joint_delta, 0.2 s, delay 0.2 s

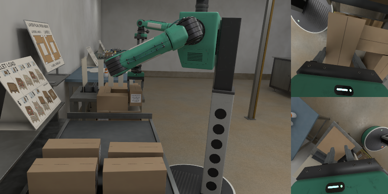R joints 98 61 -91 61 91 -96 -77, 656 -608 1159, 2 1 -100, -98 22 -1, 33. L joints 61 21 -86 109 62 -92 22, 448 8 905, 0 0 -100, 90 43 0, 80. Torso joints 736. Base. Camera -124 1448 1267, 31 -91 -26, -94 -34 4

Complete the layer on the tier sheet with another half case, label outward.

R500501500501500500500500 L480492486457476530476486 B500500500
